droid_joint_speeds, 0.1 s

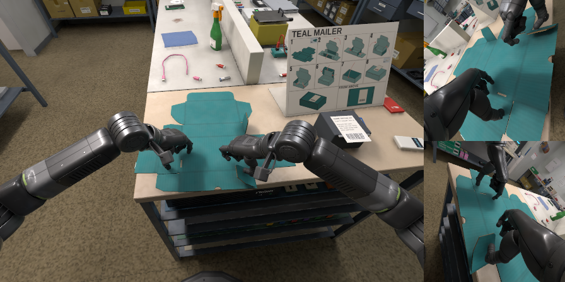R joints 41 39 -52 115 52 -64 7, 425 -74 25, 5 7 -100, 62 78 8, 28, tips 16 17 107, 16 77 108, 6 43 74, -10 40 66, -22 39 60. L joints 47 41 -57 110 50 -66 16, 459 104 16, 0 0 -100, -75 66 0, 45, tips 12 -6 124, 15 -90 124, 6 -44 75, -10 -41 66, -21 -39 60. Torso joints 332. Base. Head 0 48. Camera 77 -1 541, 66 0 -75, 0 -100 0

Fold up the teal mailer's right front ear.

[-0.21, -0.12, -0.03, 0.02, -0.60, -0.02, 0.49, 0.70, 0.000, 0.000, 0.000, 0.000, 0.000, 0.000, 0.000, 0.000, 0.000, 0.000, 0.000, 0.000, 0.000, 0.000, 0.000, 0.00, 0.00, 0.00, 0.00, 0.00, 0.00, 0.00, 0.53, 0.000, 0.000, 0.000, 0.000, 0.000, 0.000, 0.000, 0.000, 0.000, 0.000, 0.000, 0.000, 0.000, 0.000, 0.000, 0.000, 0.000, 0.000, 0.00, 0.00, 0.00]
